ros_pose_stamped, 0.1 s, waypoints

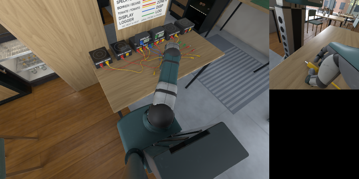R 412 -334 808, -51 -14 -85, -27 96 1, 12, tips 17 28 106, 18 66 107, 6 43 74. Base. Head -23 62. Camera -1 148 1579, 43 -18 -88, -39 -92 0
pose: {position: {x: 0.4121, y: -0.3344, z: 0.8083}, orientation: {x: 0.131, y: -0.952, z: 0.034, w: 0.275}}
gripper: {position: 0.0121}
thumb: {thumb_x: 0.0174, thumb_y: 0.0277, thumb_z: 0.1061}
index: {index_x: 0.0178, index_y: 0.0662, index_z: 0.1074}
middle: {middle_x: 0.0063, middle_y: 0.0434, middle_z: 0.0742}
base: {forward: 0.0000, left: 0.0000, turn_left: 0.000}
head: {pan: -0.396, tilt: 1.083}

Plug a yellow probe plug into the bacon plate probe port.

pose: {position: {x: 0.4128, y: -0.3346, z: 0.8005}, orientation: {x: 0.128, y: -0.952, z: 0.040, w: 0.274}}
gripper: {position: 0.0137}
thumb: {thumb_x: 0.0167, thumb_y: 0.0262, thumb_z: 0.1064}
index: {index_x: 0.0169, index_y: 0.0676, index_z: 0.1078}
middle: {middle_x: 0.0063, middle_y: 0.0428, middle_z: 0.0744}
